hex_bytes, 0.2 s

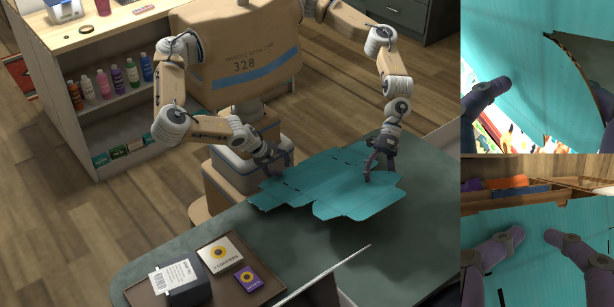R 71 1174 1324, 50 82 29, 69 -58 44, 18, tips 0 -21 148, 0 14 147. L 341 1111 1160, -38 61 -69, 73 66 18, 52, tips 0 36 145, 0 -33 146. Base. Camera 1196, -6 64 77, 100 9 0

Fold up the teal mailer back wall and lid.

73C8C473C82D6037E9D498008277F38008008007DA8638557E47C36A2A768007EA801800806804800800800
